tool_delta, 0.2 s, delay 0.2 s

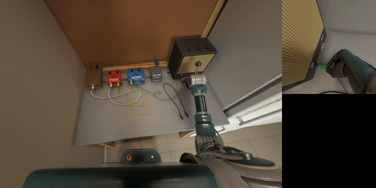R 315 633 486, -41 73 55, 90 43 10, 0, tips 12 43 124, 16 57 126, 7 44 67, -10 40 59, -21 40 54. Base. Head -1 59. Camera 669, 0 86 52, 100 0 0

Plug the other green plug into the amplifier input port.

R514495506501502498500t507530485i506467483m500501496r500501498l500501497 B500500501
